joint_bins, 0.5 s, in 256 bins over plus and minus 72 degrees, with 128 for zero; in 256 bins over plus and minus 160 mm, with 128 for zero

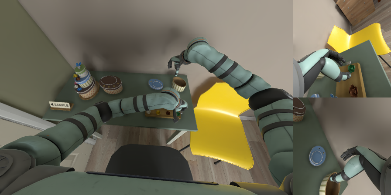R joints 65 44 -46 95 78 -85 55, 582 -115 172, 1 0 -100, 91 43 0, 60, tips 13 3 105, 18 75 105, 3 76 105. L joints 55 8 -60 98 58 -86 49, 375 -155 63, 0 0 -100, -49 87 0, 32, tips 13 -17 104, 20 -62 105, 5 -62 105. Torso joints 256. Base. Head 4 51. Camera 127 4 569, 54 4 -84, 7 -100 -1

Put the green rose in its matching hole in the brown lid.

128 128 128 128 128 128 128 192 128 128 128 128 128 128 128 128 128 127 127 127 127 127 129 128 103 128 128 128 128 128 128 128 128 128 128 128 128 128 128 128
